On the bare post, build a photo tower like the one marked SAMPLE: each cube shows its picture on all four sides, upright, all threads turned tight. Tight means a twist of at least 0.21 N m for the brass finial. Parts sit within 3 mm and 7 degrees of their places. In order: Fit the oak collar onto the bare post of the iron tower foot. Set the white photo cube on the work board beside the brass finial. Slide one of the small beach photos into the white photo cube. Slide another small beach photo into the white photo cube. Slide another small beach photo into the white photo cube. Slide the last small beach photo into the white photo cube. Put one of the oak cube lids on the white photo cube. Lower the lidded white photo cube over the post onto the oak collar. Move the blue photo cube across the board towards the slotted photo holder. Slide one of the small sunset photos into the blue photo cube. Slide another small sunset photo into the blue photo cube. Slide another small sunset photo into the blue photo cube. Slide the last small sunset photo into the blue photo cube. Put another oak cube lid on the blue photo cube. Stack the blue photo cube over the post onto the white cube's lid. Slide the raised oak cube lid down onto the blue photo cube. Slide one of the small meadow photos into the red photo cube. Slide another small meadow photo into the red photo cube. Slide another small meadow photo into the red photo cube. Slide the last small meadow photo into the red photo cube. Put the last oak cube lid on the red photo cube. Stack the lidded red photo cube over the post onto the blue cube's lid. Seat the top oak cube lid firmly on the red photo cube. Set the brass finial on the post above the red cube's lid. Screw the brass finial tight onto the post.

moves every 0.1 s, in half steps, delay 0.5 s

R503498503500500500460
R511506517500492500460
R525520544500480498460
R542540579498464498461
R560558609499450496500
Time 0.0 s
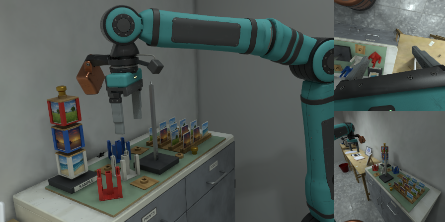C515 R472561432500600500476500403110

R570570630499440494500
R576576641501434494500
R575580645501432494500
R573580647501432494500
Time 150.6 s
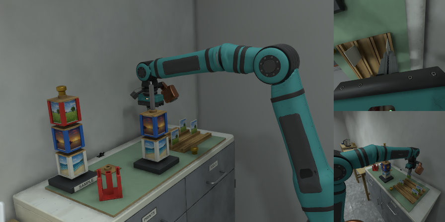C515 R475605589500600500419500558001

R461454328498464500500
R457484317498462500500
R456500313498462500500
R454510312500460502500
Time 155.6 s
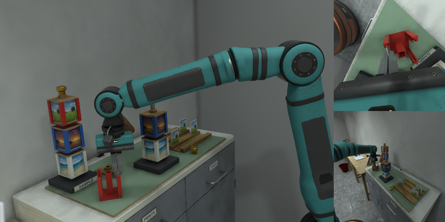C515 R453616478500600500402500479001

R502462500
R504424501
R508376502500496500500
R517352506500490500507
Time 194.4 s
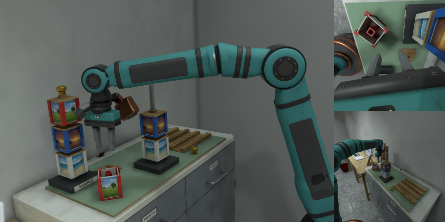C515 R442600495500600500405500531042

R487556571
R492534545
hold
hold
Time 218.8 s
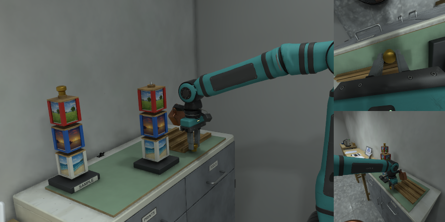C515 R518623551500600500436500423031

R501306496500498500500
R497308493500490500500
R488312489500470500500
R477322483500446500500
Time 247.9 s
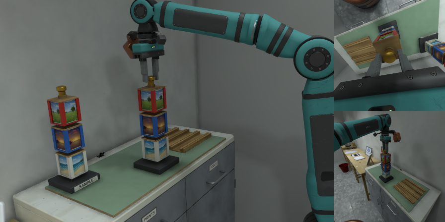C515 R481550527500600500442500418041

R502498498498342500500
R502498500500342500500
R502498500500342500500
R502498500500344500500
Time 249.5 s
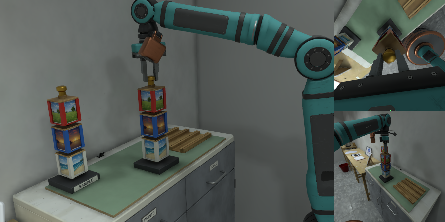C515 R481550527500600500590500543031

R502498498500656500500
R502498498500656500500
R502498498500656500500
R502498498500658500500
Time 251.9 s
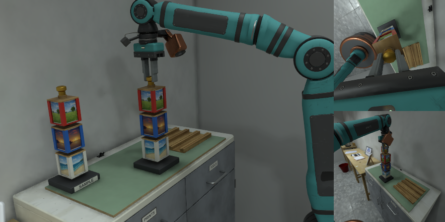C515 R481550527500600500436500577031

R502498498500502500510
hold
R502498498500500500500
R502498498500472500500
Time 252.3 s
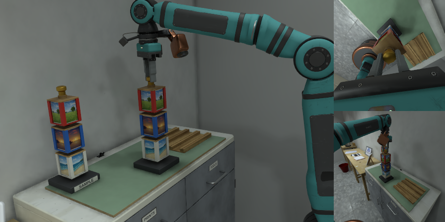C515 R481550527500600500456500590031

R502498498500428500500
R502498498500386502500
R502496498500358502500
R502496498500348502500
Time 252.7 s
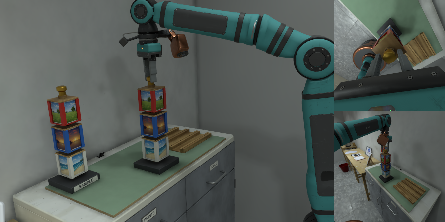C515 R481550527500600500457500590041

R502496500502344500500
R502498500502344500500
R502498500502344500500
R502498498500342500500
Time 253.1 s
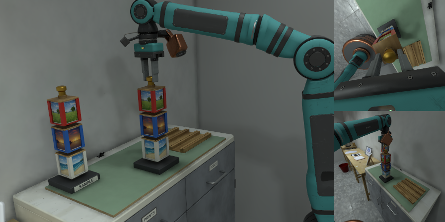C515 R481550527500600500428500569041

R502498498500342500500
R502498498500342500500
R502498498500346502500
R502498498500350502460
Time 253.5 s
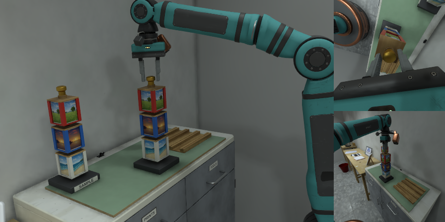C515 R481550527500600500400500496041

R502498498500378502500
R502498498500420500500
hold
hold
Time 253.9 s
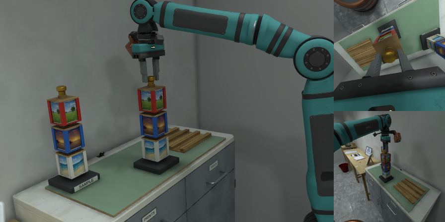C515 R481550527501600500434500424041

R502498498500524500500
R502498498500572500500
R502498498500616500500
R502498498500642500500
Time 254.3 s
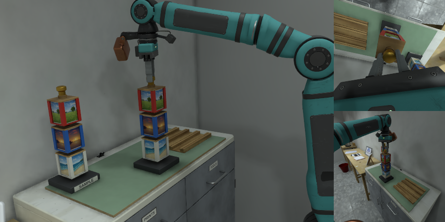C515 R481550527500600500490500401031

R502498498500652500500
R502498498500654500500
R502498498500656500500
R502498498500656500500
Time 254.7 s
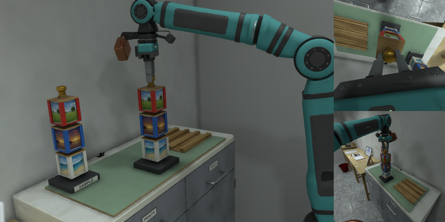C515 R481550527500600500475500403031

R502498498500654500500
R502498498500630500500
R502498498500598500500
R502498498500560500500
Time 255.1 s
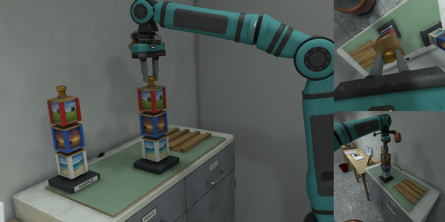C515 R481550527500600500414500448031

hold
hold
hold
hold
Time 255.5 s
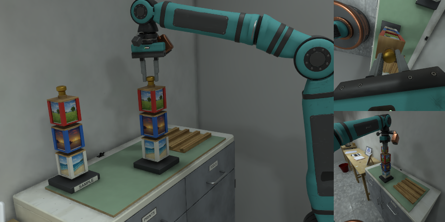C515 R481550527500600500402500521031

hold
R502498498500546500500
R502498498500592500500
R502498498500632500500
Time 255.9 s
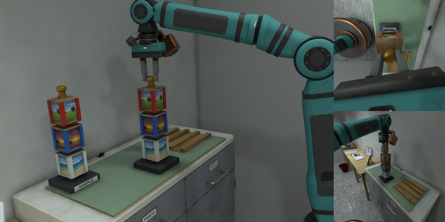C515 R481550527500600500408500539031

R502498498500648500500
R502498498500634500500
R502498498500604500500
R502498498500568500500
hold
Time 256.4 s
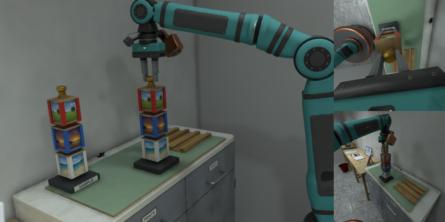C515 R481550527500600500420500561031

hold
hold
hold
hold
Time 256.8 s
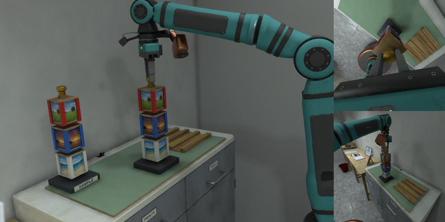C515 R481550527500600500474500597031

R502498498500502500510
hold
hold
hold
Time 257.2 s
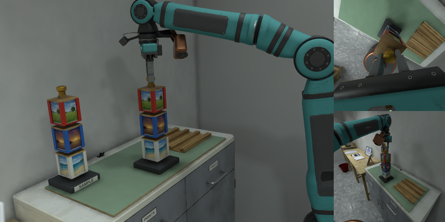C515 R481550527500600500484500599031

R502498498500498500500
R502498498500464500500
R502496498500420500500
R502496498500378500500
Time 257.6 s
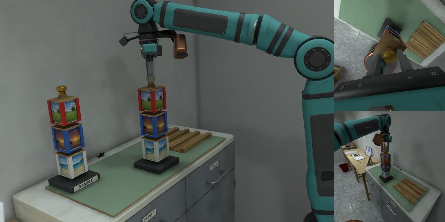C515 R481550527500600500485500599041

R502496500500356500500
R502498500500360500500
R502498500500384500500
R502498498500418502460
R502498498502452502500
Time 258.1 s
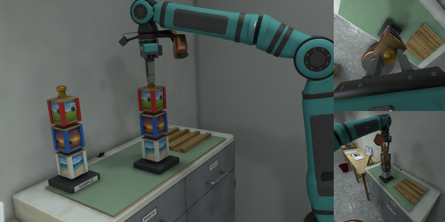C515 R481550527500600500472500596041

hold
hold
R502498498500518500500
R502498498500562500500
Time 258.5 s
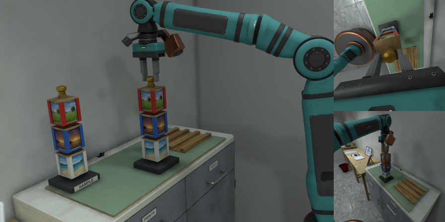C515 R481550527501600500416501555041

R502498498500598500500
R502498498500608500500
R502498498500592500500
R502498498500560500500
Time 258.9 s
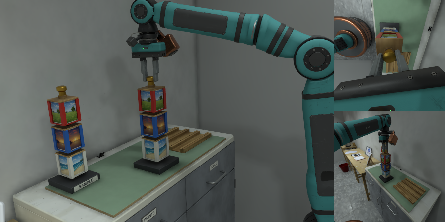C515 R481550527500600500407500537031

hold
hold
hold
hold
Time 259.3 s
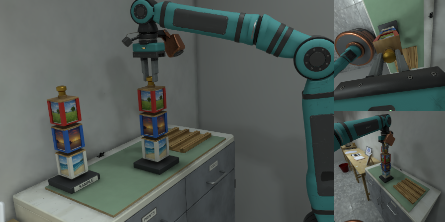C515 R481550527500600500426500568031

hold
R502498498500502500529
hold
hold
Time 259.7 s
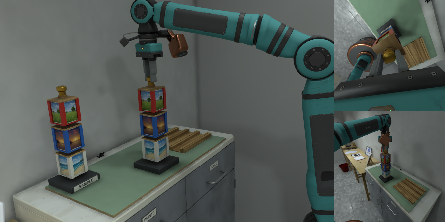C515 R481550527500600500445500584031

hold
hold
R502480498
R502454498
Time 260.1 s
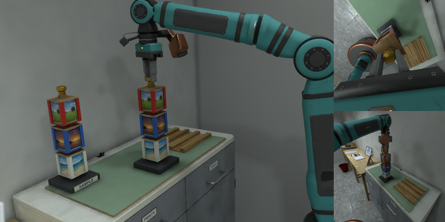C515 R481550527500600500446500584031

R513438495500494500500
R531436490500484500500
R560450478500466500500
R591466468500446502500
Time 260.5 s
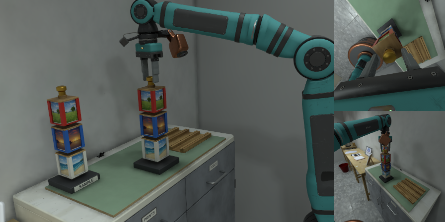C515 R481550527500600500446500584060

R613480459500432502500
R622488455500426500500
R613492459502430500500
R595494465502440500500
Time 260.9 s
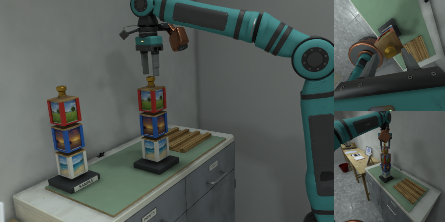C515 R482544526500600500444500583060

R569494476500458500500
R542496485500476500500
hold
hold
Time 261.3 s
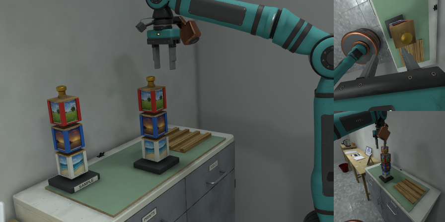C515 R496539521500600500422500563060

hold
hold
hold
hold
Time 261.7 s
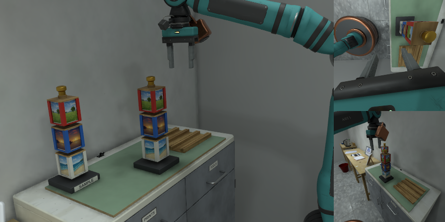C515 R508539517500600500408500540060

hold
hold
hold
hold
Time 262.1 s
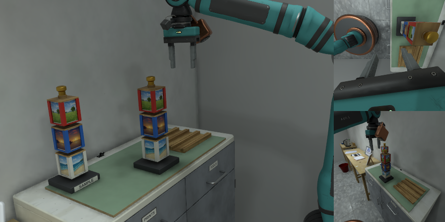C515 R509539517500600500408500538060

hold
hold
hold
hold
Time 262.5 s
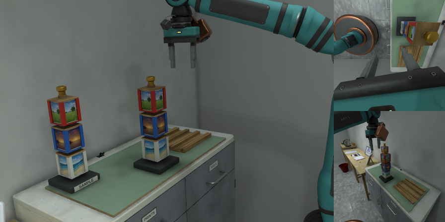C515 R509539517500600500408500539060

done
